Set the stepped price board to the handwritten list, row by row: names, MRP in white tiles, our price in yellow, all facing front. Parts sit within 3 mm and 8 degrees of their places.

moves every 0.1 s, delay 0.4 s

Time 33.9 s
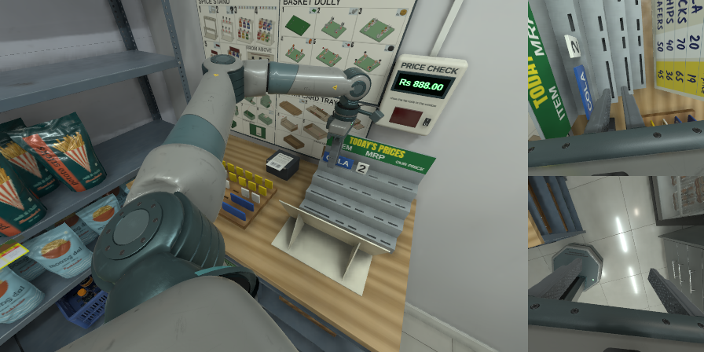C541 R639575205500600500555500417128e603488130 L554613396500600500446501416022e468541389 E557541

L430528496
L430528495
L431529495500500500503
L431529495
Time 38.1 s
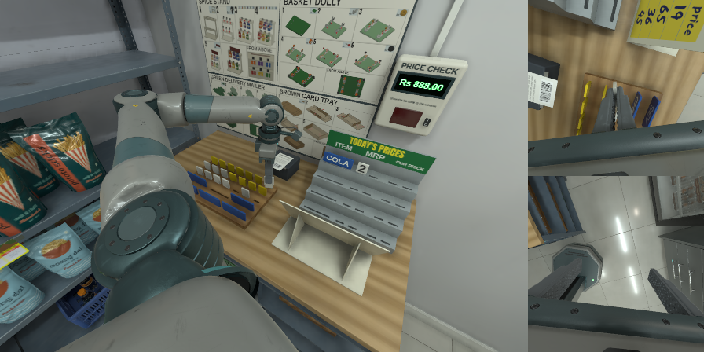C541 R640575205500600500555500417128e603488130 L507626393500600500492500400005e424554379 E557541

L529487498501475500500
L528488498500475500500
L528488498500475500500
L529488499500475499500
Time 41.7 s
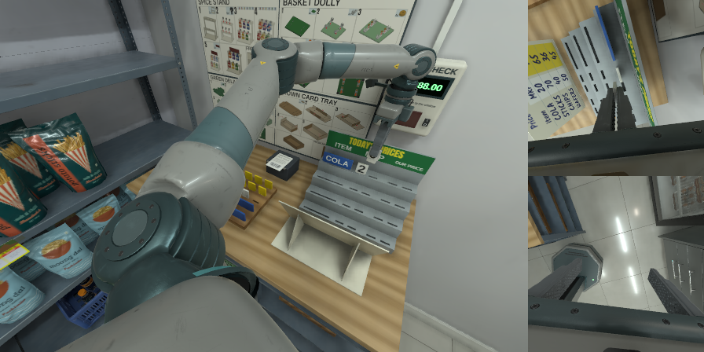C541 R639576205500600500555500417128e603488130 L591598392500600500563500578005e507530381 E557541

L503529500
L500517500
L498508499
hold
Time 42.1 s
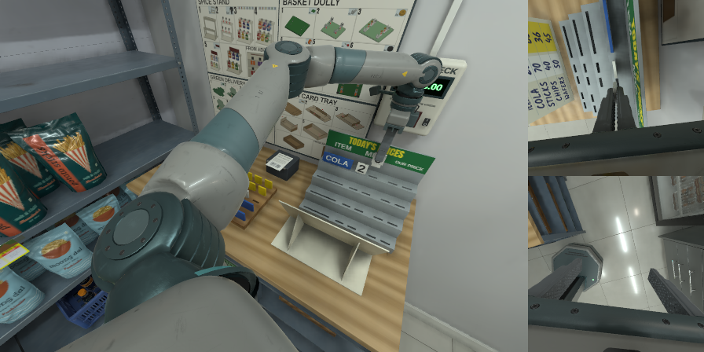C541 R639575205500600500555500417128e602488130 L596605392499600500553501585005e512533380 E557541

hold
hold
hold
L500502499
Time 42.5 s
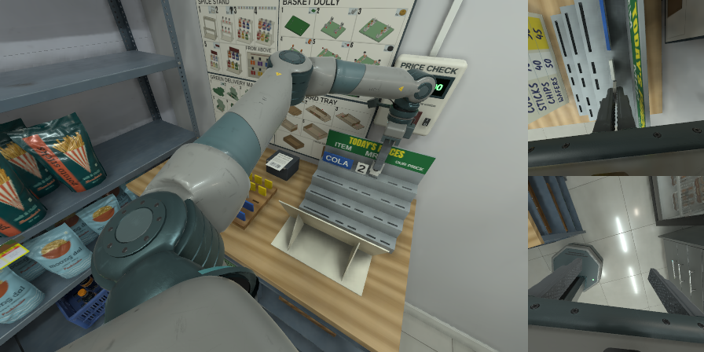C541 R639575205500600500555500417128e602488130 L596611392500600500553500585005e512536381 E557541

L500505499
L500509499
L499511500
L499511500
L498509500500500500513
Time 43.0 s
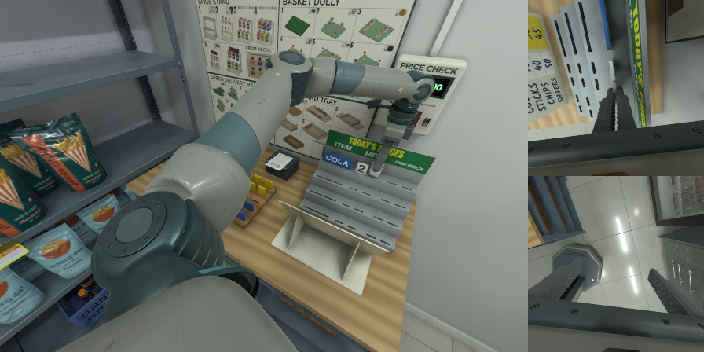C541 R639575205500600500555500417128e602488130 L597612392500600500553500585005e512536381 E557541

L498506500
hold
L499500499
L499498499
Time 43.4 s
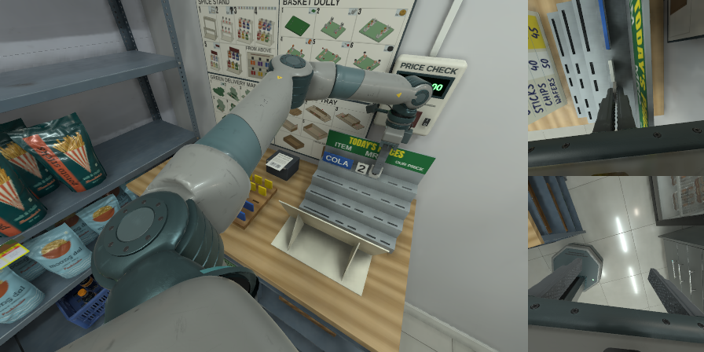C541 R639575205500600500555500417128e602488130 L597616392500600500553501585018e513538381 E557541

L499491499
L499480500
L497462500
L492448501
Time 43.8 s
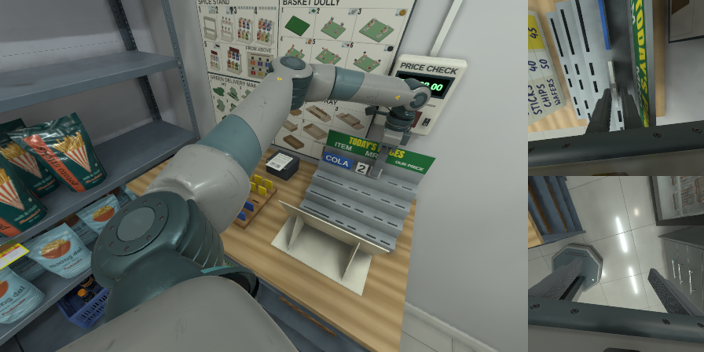C541 R639575205500600500555500417128e602488130 L597617392500600500553501585018e513538381 E557541

L478443505
L463450509500500500503
L448472514
L438496517e444498516
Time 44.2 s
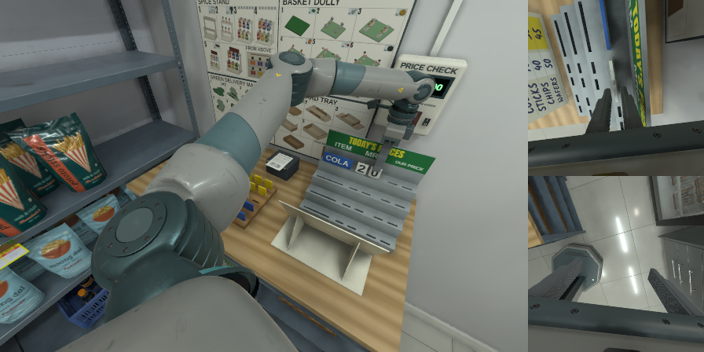C541 R639575205500600500555500417128e602488130 L596607392500600500553500585018e511534380 E557541

L434516518
L433526518
L434530517
L434532517500500500503
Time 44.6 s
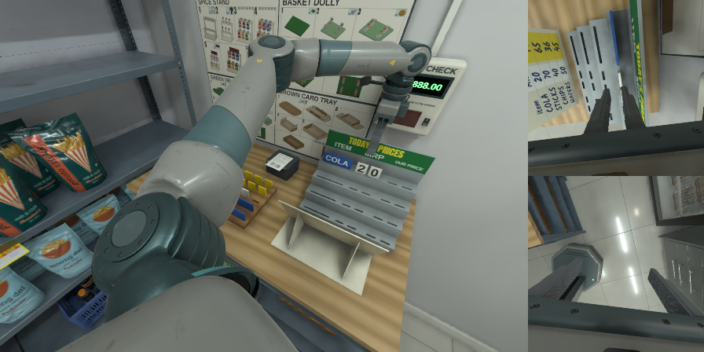C541 R639575205499600500555500417128e603488130 L582596396500600500553500585021e497529384 E557541

L435532516
L435532517
L435532517
L435533517
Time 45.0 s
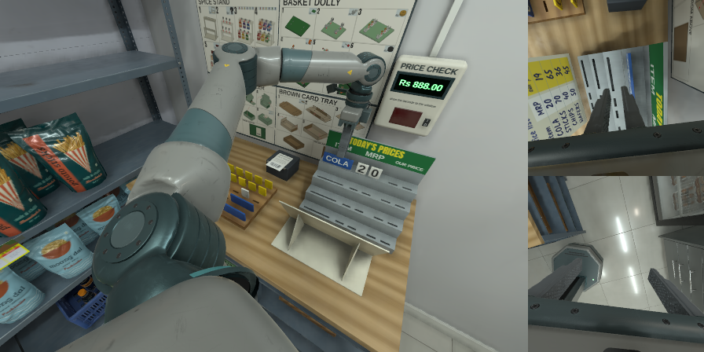C541 R639576205499600500555500417128e603488130 L561605402500600500553500585024e477534388 E557541

L435533517
L435532517500500500503
L435532516
L435532516
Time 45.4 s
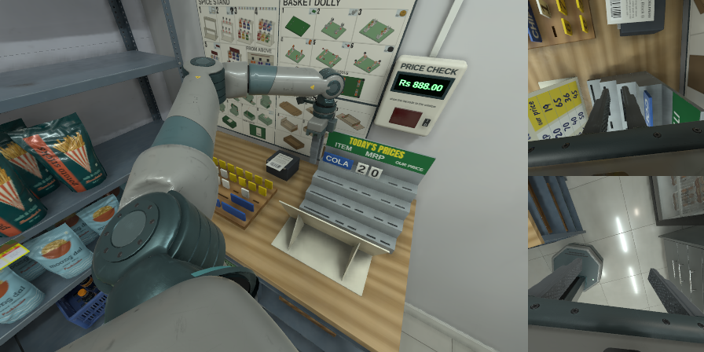C541 R639576205500600500555500417128e603488130 L540616407501600500553500585024e457542389 E557541

L435532517
L436532517
L439532515
L446531513
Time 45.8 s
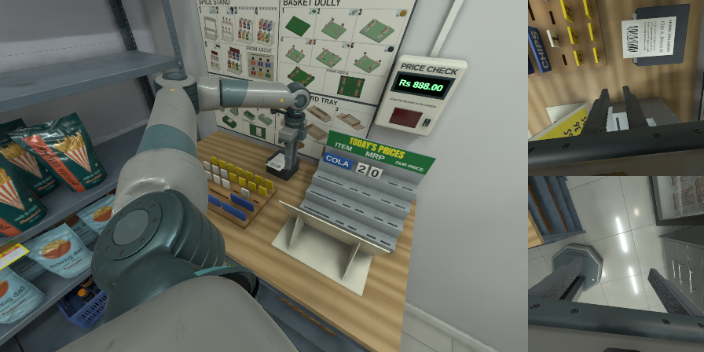C541 R639576205500600500555500417128e603488130 L520627413501600500553500585027e439550385 E557541

L459526509500500501500
L474520506
L487512503
hold
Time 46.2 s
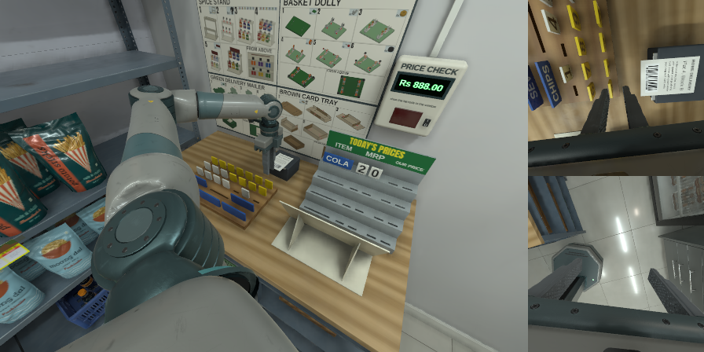C541 R640576205500600500555500417128e604488130 L500638418501600500553500585027e425555379 E557541

hold
hold
hold
hold
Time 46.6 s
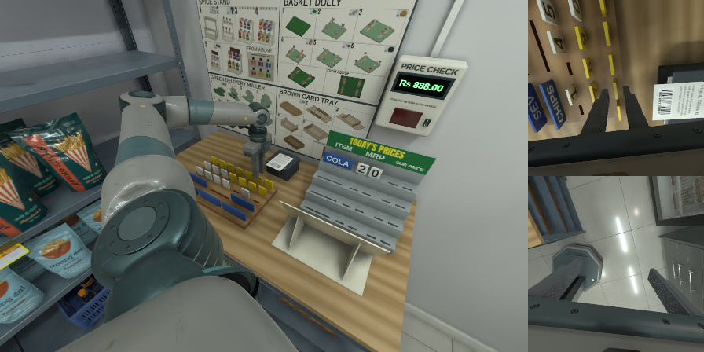C541 R640576205500600500555500417128e604488130 L493644420500600500553500585027e422556378 E557541

hold
L500499498
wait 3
L500506499
L500513499
L500519499
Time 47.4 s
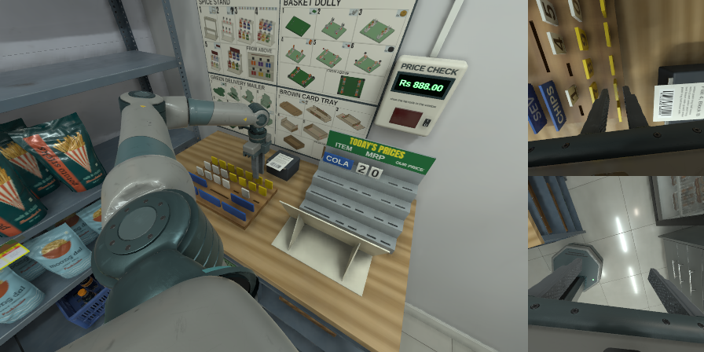C541 R640576205500600500555500417128e603488130 L493644420500600500553500585027e422556378 E557541

L500519499
L500513499
hold
hold
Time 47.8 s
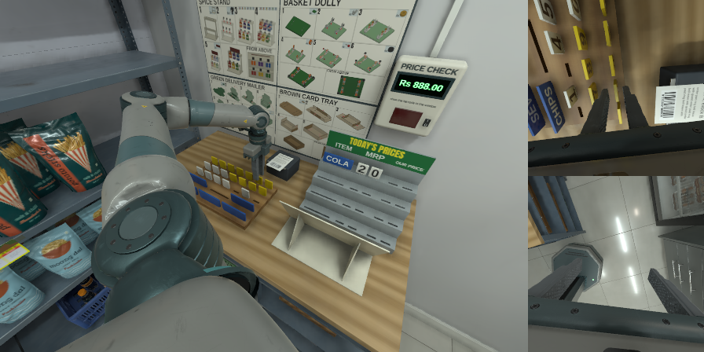C541 R640576205500600500555500417128e604488130 L493647420500600500553500585027e423557378 E557541

L499499498500500500473
hold
hold
L500499499
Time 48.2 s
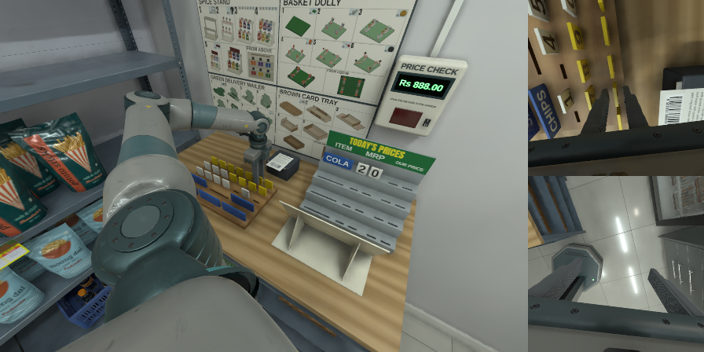C541 R640576205500600500555500417128e603488130 L493651420500600500553500585027e424557379 E557541

L500498499
L500491499
L500480499
L502464498
L505451497
L510451495500503500500
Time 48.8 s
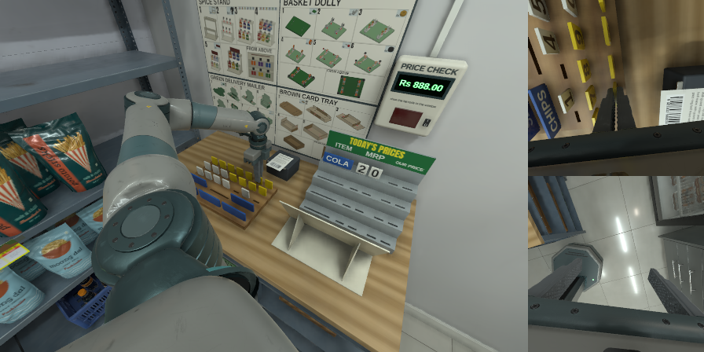C541 R640576205500600500555500417128e604488130 L493651420500600500553501585005e424557379 E557541

L514459494500507500500
L517469493500513500500
L520475493500519500500
L523479492500523500500
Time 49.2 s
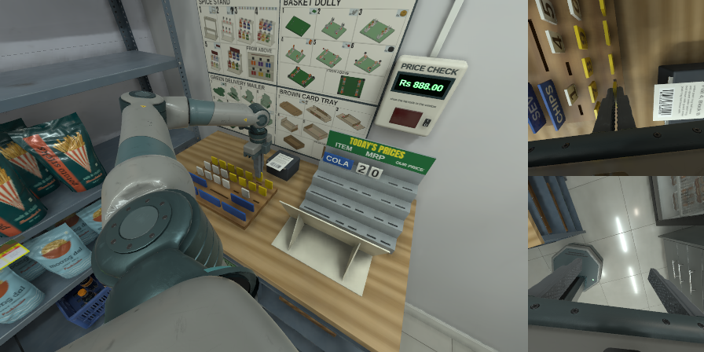C541 R640576205500600500555500417128e604488130 L495640419500600500553500584005e422556378 E557541

Re501500502 L524481491500525500500e518489508
L527483489500525500500
L530484489500525500500
L532485488500525500500
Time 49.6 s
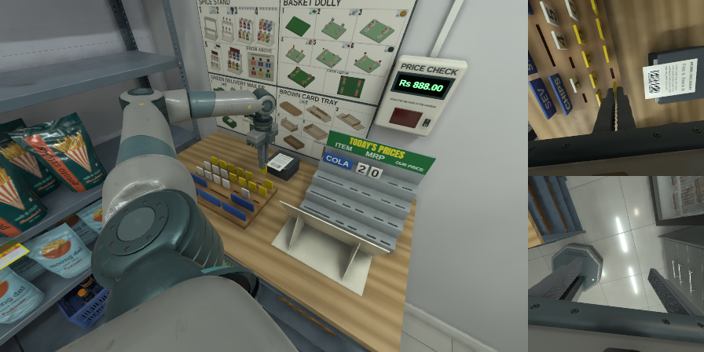C541 R640576205500600500555500417128e604488130 L500629418500600500566500575005e425554380 E557541

L533487488500525500500
L533488488500525499500
L533489488500525499500
L532490488500524499500
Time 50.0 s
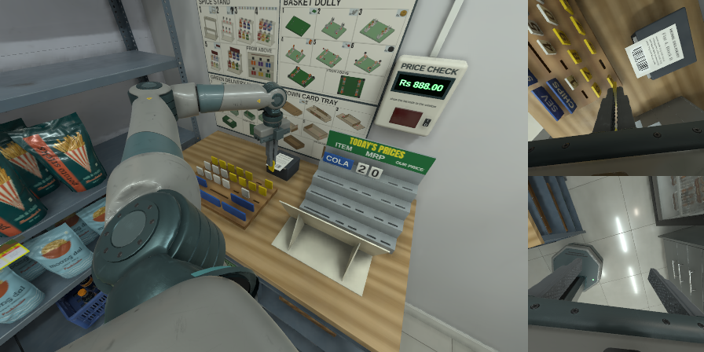C541 R640575205500600500555500417128e603488130 L509624415500600500584500554005e432551383 E557541

L532490488500524500500
L532490488500525500500
L532489488500525500500
L532489489500525499500
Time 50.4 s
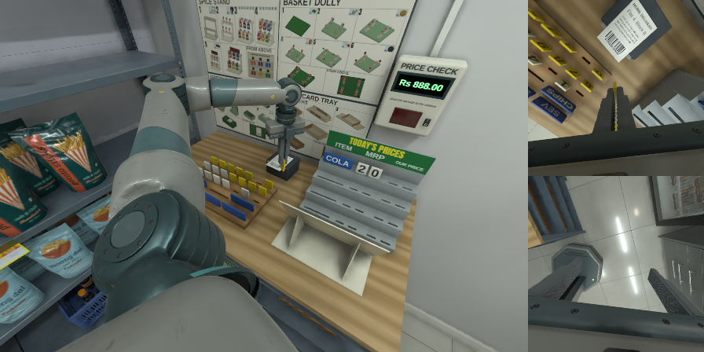C541 R639575205500600500555500417128e603488130 L520621411500600500596500528005e440547385 E557541

L532489489501525499500e531489505
L532490489501525499500e531488504
L532490488501525500500
L532490488500525500500
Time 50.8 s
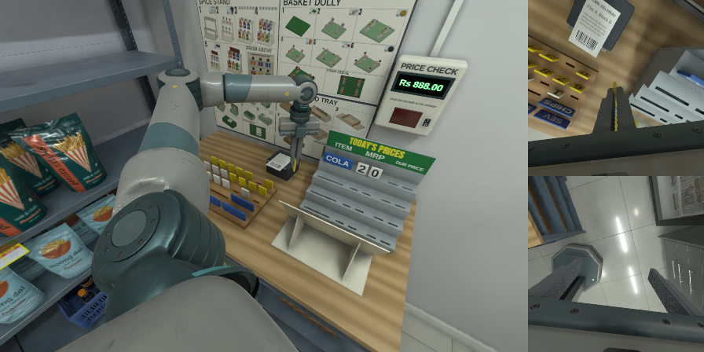C541 R639576205500600500555500417128e603488130 L531618408500600500600500501005e449545388 E557541

L532490488500525500500
L531490489500525499500
L531489489500524499500
L531489488500525499500
